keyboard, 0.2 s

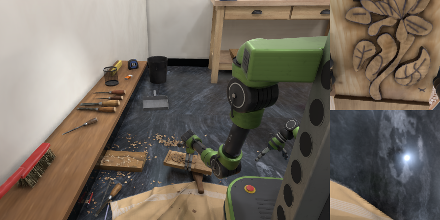R 597 925 1053, -1 99 10, 99 0 13, 126, tips 0 -86 139, 12 85 140, -12 85 140. L 142 1007 1129, -1 100 -2, 32 2 95, 121, tips 0 69 146, 12 -69 147, -12 -69 147. Camera 1090, -1 49 87, 100 2 0

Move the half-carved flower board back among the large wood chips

L> a43 r1 s3 q5 x15
